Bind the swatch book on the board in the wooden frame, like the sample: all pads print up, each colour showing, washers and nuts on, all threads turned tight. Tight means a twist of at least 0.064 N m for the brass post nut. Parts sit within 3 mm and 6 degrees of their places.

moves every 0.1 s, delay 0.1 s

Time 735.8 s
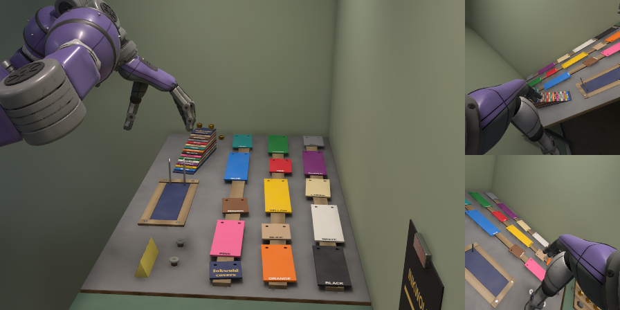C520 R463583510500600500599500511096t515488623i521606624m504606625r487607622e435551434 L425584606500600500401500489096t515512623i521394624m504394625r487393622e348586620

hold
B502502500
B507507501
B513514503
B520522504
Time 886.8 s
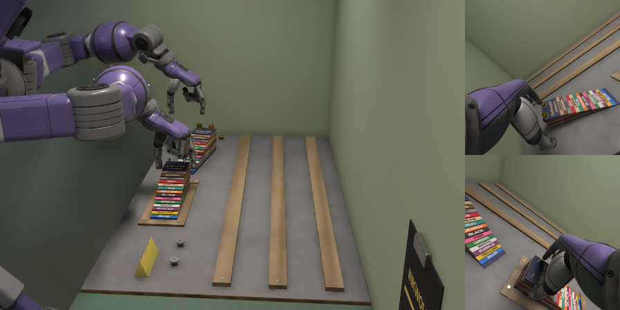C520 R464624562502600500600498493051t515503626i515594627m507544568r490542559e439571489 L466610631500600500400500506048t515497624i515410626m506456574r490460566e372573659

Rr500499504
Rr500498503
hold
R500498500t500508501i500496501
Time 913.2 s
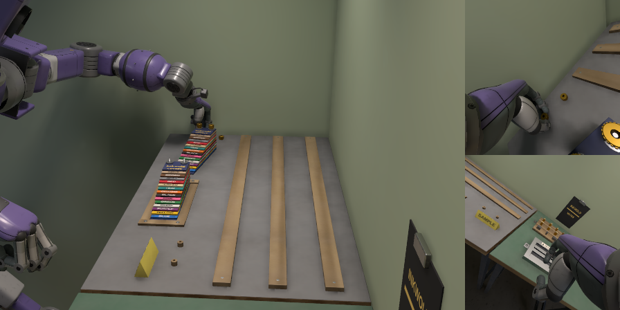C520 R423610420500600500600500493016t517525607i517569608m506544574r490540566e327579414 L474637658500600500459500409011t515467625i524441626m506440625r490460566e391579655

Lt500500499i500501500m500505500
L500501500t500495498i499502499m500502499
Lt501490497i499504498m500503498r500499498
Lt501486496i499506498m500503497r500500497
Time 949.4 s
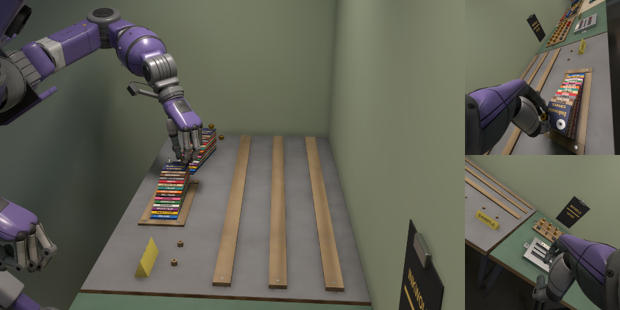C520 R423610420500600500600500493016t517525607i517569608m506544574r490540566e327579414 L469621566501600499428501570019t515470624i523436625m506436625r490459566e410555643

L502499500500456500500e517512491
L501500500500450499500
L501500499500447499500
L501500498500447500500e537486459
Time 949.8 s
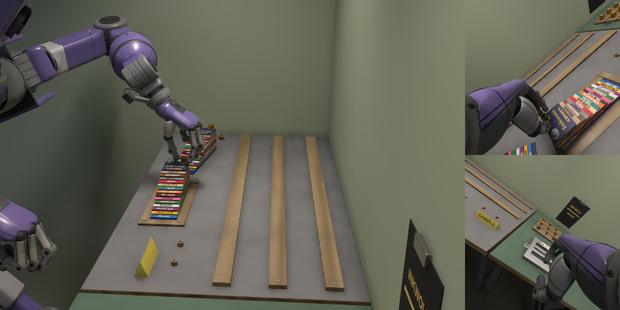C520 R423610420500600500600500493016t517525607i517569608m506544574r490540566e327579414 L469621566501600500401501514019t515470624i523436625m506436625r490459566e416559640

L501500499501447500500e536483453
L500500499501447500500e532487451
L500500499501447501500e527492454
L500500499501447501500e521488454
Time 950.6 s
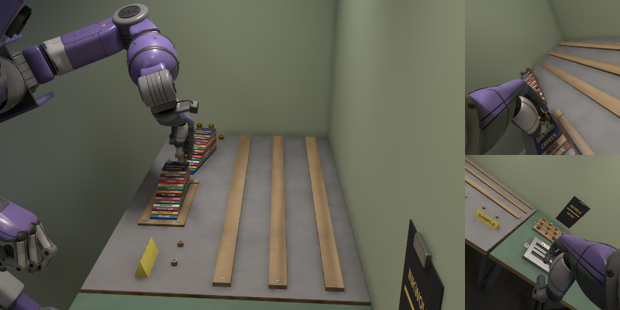C520 R423610420500600500600500493016t517525607i517569608m506544574r490540566e327579414 L469621566500600501485501401019t515470624i523436625m506436625r490459566e437548604

L500501500500455501500e496470457
L501499499500465499500e490465455
L501497500500479499500e492478470
L500499500499492500500
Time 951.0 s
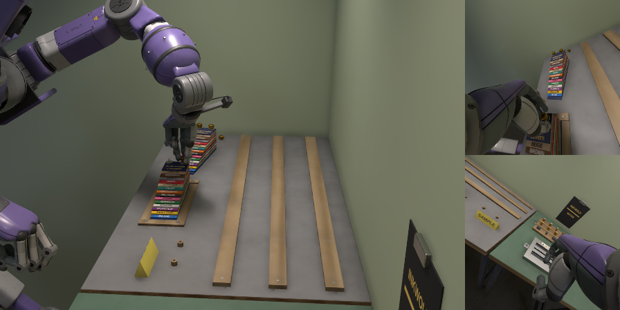C520 R423610420500600500600500493016t517525607i517569608m506544574r490540566e327579414 L469621566499600502548502412019t515470624i523436625m506436625r490459566e436538587

hold
hold
L500501500500502500500t500499500i500502500m500502500
L500501500501503500500t500496500i500505500m500505500
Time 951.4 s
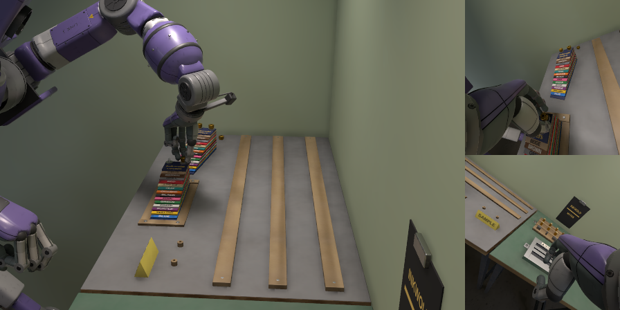C520 R423610420500600500600500493016t517525607i517569608m506544574r490540566e327579414 L469621566499600501554501416019t515470624i523436625m506436625r490459566e436536584

L500501501500503500500m500505500e501502503
L499501501500504500500t500496500i500505500m500505500e501502505
L499500500500512500500t500497501i500506500m500500499e501503510
L499500499500523501500t500501501m500499500e502507517
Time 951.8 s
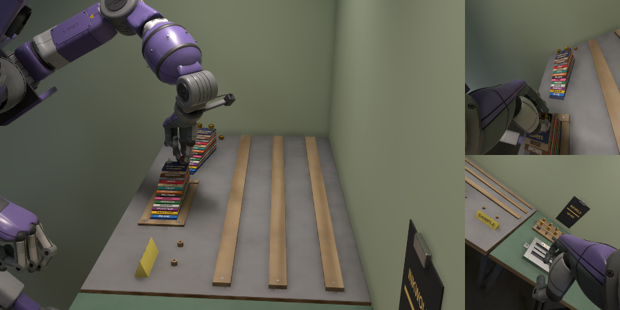C520 R423610420500600500600500493016t517525607i517569608m506544574r490540566e327579414 L469621566499600501550501414011t515466624i524441626m506441626r490459566e436537586

L500501500500537501500t500499499i500502499m500502499e501509526
L500500500500548500500t500495498i499503498m500505499r500500499e498507531
L499500499500554499500t501490497i499504498m500507498r500500497e496509538
L499500499499554499500t501489497i499505498e493510541
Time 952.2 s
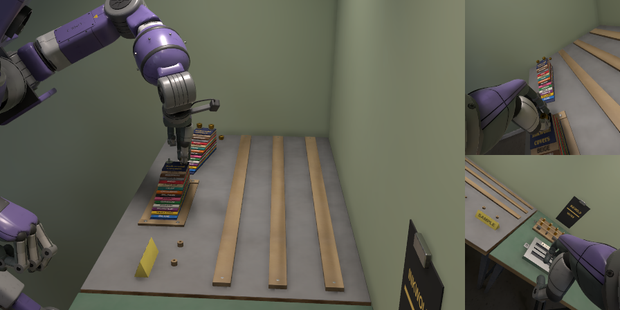C520 R423610420500600500600500493016t517525607i517569608m506544574r490540566e327579414 L469621566499600502502502400009t515466624i524443625m506441625r490459566e436540595

L500500500499553500500t500490497i499506498m499506498r500500497e490515546
L500500500500553500500r500500497e486519551
L500500500500554500500m499507497e481523553
L500500501500553500500r500500497
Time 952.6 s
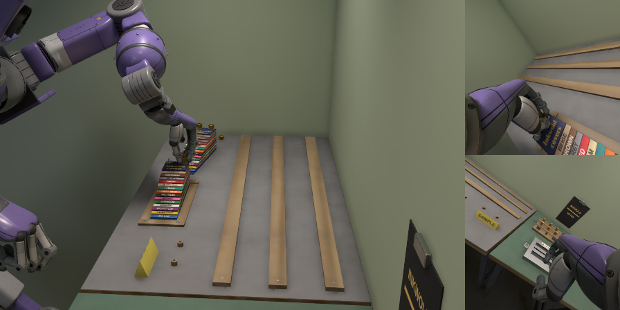C520 R423610420500600500600500493016t517525607i517569608m506544574r490540566e327579414 L469621566501600501430501429007t516465624i524443625m506442625r490459562e432546615

L500499501500554500500
L500499500499554500500m500505498r500499497e464525550
L500500501499552500500
L500500501500551500500
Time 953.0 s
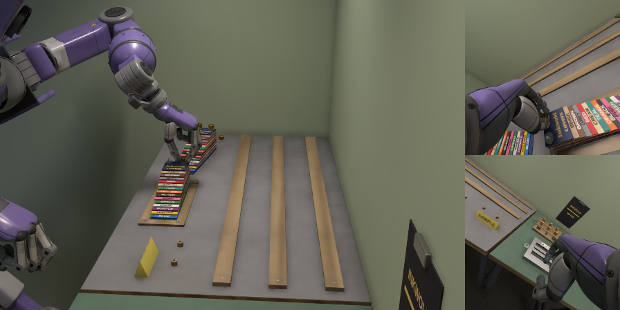C520 R423610420500600500600500493016t517525607i517569608m506544574r490540566e327579414 L469621566501600500400501499007t515465624i524443625m505443625r490459559e419555635

L500500501500547500500r500499498
L501500501499541500500
L501500501499538500500
L501499501500536499500
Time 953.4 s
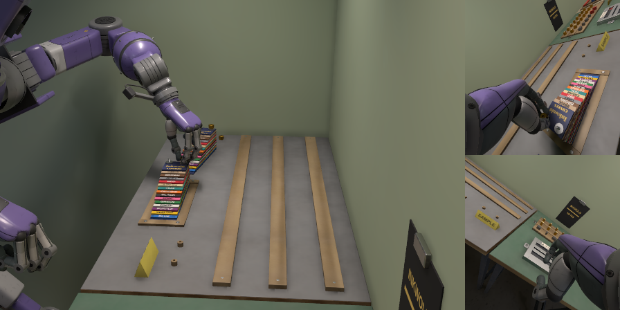C520 R423610420500600500600500493016t517525607i517569608m506544574r490540566e327579414 L469621566500600500422501563007t515465624i524443625m505443625r490458556e410561644

L501499500500532499500
L501499500499521500500e505502497
Lt497492497i499504498r500499500
Lt496493498i499504499m501504499
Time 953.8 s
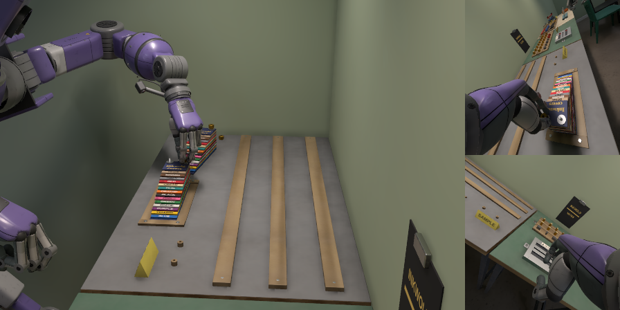C520 R423610420500600500600500493016t517525607i517569608m506544574r490540566e327578414 L469621566501600499454502589007t517465624i524443625m505443625r490457556e411563644

Li499503499m501503498
Lt497495499m500503499
L500500500501495500500t499498499i500501499m499501499
L500500500501487500500t501500500i500499500m499500500
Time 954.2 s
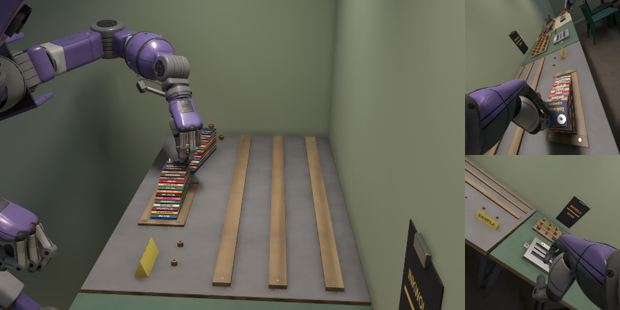C520 R423610420500600500600500493016t517525607i517569608m506544574r490540566e327578414 L469621566500600498455502590008t517466625i524443625m506442625r490457556e411562644

L499500500500476500500t501501500m500499500
L499500500500467500500t500502500i500498500m500498500e496498502
L499500500500461500500t500502500i500497500m500498500
L500500499500459500500t500503500i500496500m500497500
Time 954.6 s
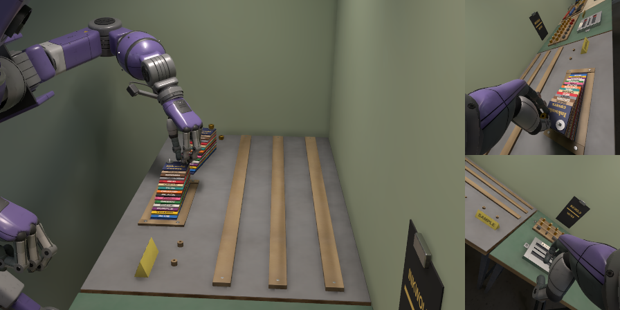C520 R423610420500600500600500493016t517525607i517569608m506544574r490540566e327578414 L469621566501600500425501566012t517468625i524441625m506440626r490457556e410561645

L500499499500458499500m500497500
L500500499500458499500i500498500r500501501
L501500499500463500500t499500500r500502505
L500500499500470500500i500499500r500501505e521491479
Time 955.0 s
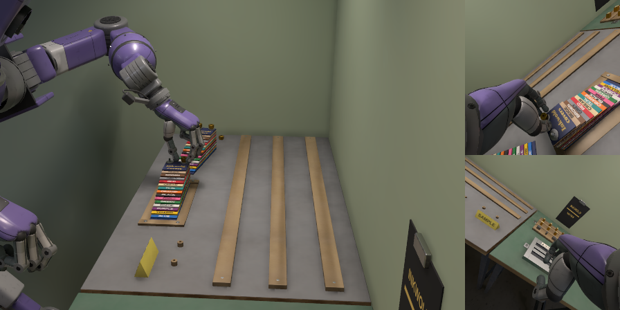C520 R423610420500600500600500493016t517525607i517569608m506544574r490540566e327578414 L469621566502600500401502512017t517470625i524438625m506437626r490457556e415560641

L500500500500482500500t498500500m501499500r500501505
L500500500r500501505
Lr500501504
Lr500501504
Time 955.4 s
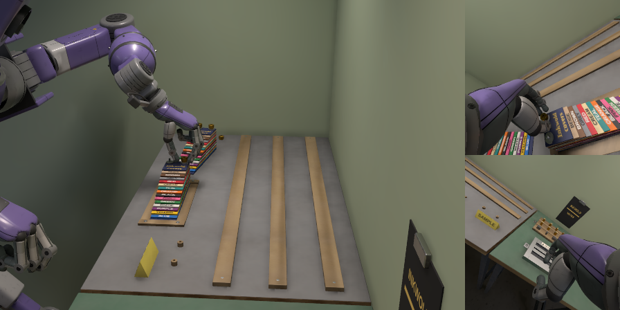C520 R423610420500600500600500493016t517525607i517569608m506544574r490540566e327578414 L469621566502600500401502490018t515470625i524437625m506436626r490459563e421557635

hold
hold
Lt500495500i499504500m500505500
Lt500494500i499505500m500506500
Lm500506500
